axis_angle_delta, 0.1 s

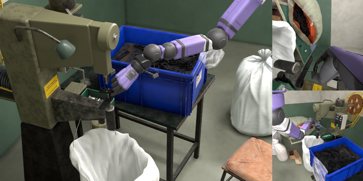R 526 547 360, 70 3 -71, -1 100 3, 11, tips 15 24 122, 16 67 123, 7 33 73, -8 29 66, -17 31 58. Base. Camera -117 1760 1370, 33 -73 -59, -92 -38 -4

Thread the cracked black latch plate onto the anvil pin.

position: 0.0 0.0 -0.4; gripper: 0.0; thumb: 0.0 0.8 -0.2; index: 0.1 -0.6 -0.1; middle: 0.0 0.0 0.2; ring: 0.0 0.0 0.0; little: 0.0 0.0 0.2
base: 0.0 0.0 0.0
